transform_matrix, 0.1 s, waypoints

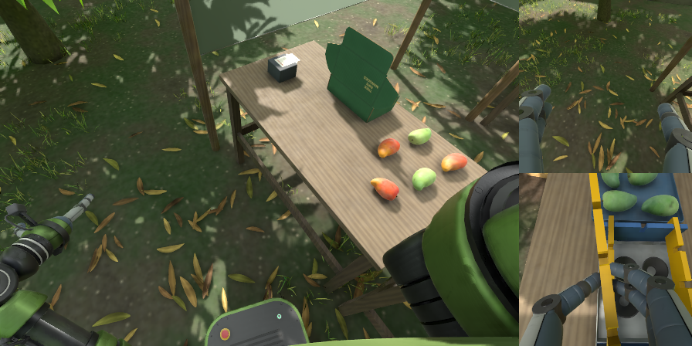R 31 -941 165, -57 -15 -81, -35 93 8, 6, tips 0 -11 144, 12 11 146, -12 11 146. L 471 383 245, 77 28 -57, 34 -94 0, 126, tips 0 75 145, 12 -74 147, -12 -74 147. Base. Head -16 57. Camera 99 -23 808, 53 -15 -84, -27 -96 0
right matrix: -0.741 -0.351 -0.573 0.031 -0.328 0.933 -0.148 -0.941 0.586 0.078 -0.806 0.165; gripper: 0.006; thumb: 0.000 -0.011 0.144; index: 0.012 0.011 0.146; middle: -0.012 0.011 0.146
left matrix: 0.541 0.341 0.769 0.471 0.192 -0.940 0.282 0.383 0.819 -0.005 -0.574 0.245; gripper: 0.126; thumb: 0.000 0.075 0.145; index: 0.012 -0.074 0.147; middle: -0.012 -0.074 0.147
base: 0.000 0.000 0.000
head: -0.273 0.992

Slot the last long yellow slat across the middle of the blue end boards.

right matrix: -0.772 -0.241 -0.588 0.030 -0.231 0.968 -0.095 -0.859 0.592 0.063 -0.804 0.153; gripper: 0.000; thumb: 0.000 0.010 0.133; index: 0.012 -0.010 0.135; middle: -0.012 -0.008 0.136
left matrix: 0.541 0.341 0.769 0.471 0.193 -0.940 0.281 0.384 0.819 -0.003 -0.574 0.244
base: 0.000 0.001 0.001
head: -0.264 0.991
